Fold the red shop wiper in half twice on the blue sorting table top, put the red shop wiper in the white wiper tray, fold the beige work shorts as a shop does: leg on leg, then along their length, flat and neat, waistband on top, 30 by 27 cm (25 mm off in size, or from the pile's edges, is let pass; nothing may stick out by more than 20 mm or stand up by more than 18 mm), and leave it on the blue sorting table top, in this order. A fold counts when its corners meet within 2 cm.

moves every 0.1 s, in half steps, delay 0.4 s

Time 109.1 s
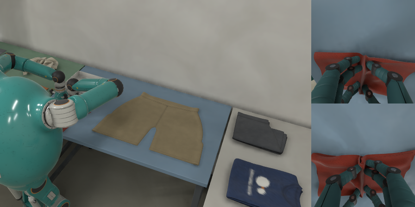C537 R407821626492600502448498415006t500488646i512514647m488508647e470736587 L390820639505600494552502585010t500516646i512486647m488492647e315753659

Rt500513494i500491497m500489495 Lt500485494i500511496m500509495
Rt500517492i500488495m500487493
Ri500489496m500487494
Rt500515493 L500504500
L500506500
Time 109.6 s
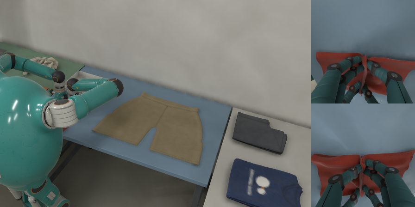C537 R407821626492600502448498415002t500490646i512511647m488506648e470736587 L390820639505600494552502585001t500512644i512490646m488497646e315753659

R502506499
R502508499 L498506501
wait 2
L498508501
hold
L498506501
hold
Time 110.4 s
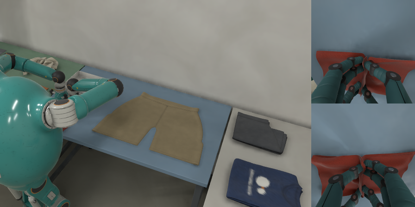C537 R407821626492600502448498415000t500492646i512510646m488506647e470736587 L390821639505600494552502585000t500511644i512492645m488497646e315753659

R503506501
hold
R502506499
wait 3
R502504499 L498502501
R502500499 L498498501
R502494499 L498494501
R502490499 L498490501
R502486499 L500486500502500499500
R502484499 L500484500
R502482499502500499500 L500482500
R500480500 L498478501499500498500
R500476500 L498476501
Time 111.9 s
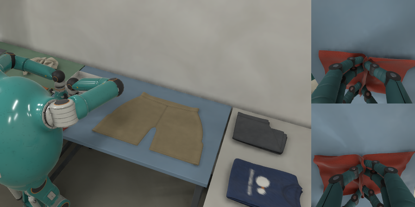C537 R407818626493600502448498415000t500492646i512509646m488506648e470735587 L390818639505600495552502585000t500511644i512493645m488497646e315752659

R500474500 L498474501501500497500
R502472499502500499500 L500472500
R502470499 L500470500
R500466500 L501466502
R500464500 L499464503
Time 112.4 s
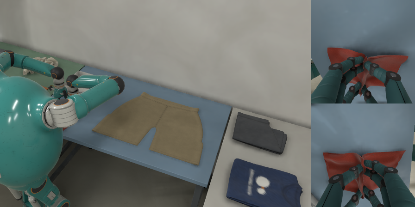C537 R407813626493600503448499414000t500492646i512509646m488506648e471731586 L390813639506600495552501585000t500511644i512493645m488497646e314748660

R501464502 L498466501
R500466500 L501466502
R501466502 L501466502
R501468502 L501468502
R501472502 L501472502
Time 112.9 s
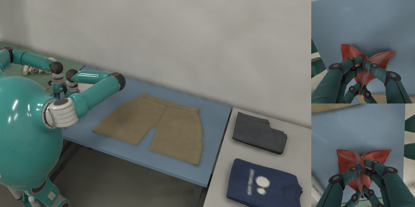C537 R407803626493600504448500414000t500492646i512509646m488506648e472725585 L390803639507600496552500585000t500511644i512493645m488497646e314744661

R501474502 L501474502
R501476504 L500476506500498500500
R501478508502496499500 L499478509502496499500
R502480516504494499500 L500480515504494499500
R502480523504494499500 L499480520504494499500
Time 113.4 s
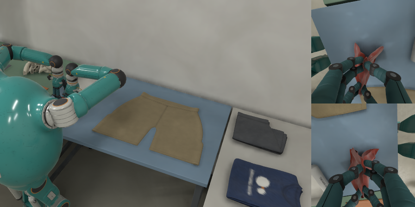C537 R407794626493600504448500414000t500492646i512509646m488506648e473720585 L390794639507600495552500585000t500511644i512493645m488497646e314739662

R503482529504494499500 L499482526504494499500
R502484533501494497500 L501484530504494499500
R503486535501494497500 L501486530504494499500
R503488535504494499500 L499488530504494499500
R503490535506494498500 L502492532504494499500
